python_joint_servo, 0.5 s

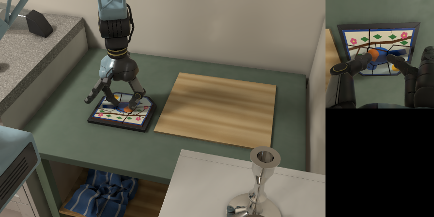R joints 25 48 21 115 -40 25 -62, 624 -82 822, -3 0 -100, 3 100 0, 35, tips 0 -31 176, 30 112 168, 0 27 178, -30 115 166. Torso joints 566. Camera -246 -537 1587, 73 27 -63, 32 -95 -3
arm.servo_j([0.443, 0.843, 0.367, 2.014, -0.701, 0.441, -1.073])
arm.gripper.move(0.035)
arm.move_thumb(0.000, -0.031, 0.176)
arm.move_index(0.030, 0.112, 0.168)
arm.move_middle(0.000, 0.027, 0.178)
arm.move_ring(-0.030, 0.115, 0.166)
torso.move(0.566)

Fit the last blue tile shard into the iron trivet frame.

arm.servo_j([0.449, 0.833, 0.375, 2.016, -0.696, 0.450, -1.078])
arm.gripper.move(0.040)
arm.move_thumb(0.000, -0.032, 0.176)
arm.move_index(0.030, 0.124, 0.157)
arm.move_middle(0.000, 0.030, 0.178)
arm.move_ring(-0.030, 0.124, 0.158)
